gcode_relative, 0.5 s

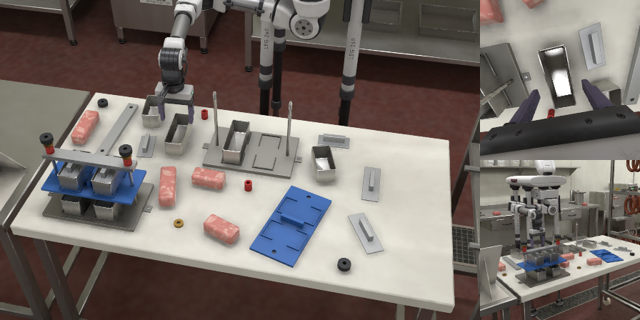R 600 -356 897, 0 -1 -100, 6 -100 1, 82. Base. Camera 2009 178 2140, -70 -16 -69, -22 98 -1

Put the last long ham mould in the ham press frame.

G91 G1 X0.3 Y0.6 Z-13.3
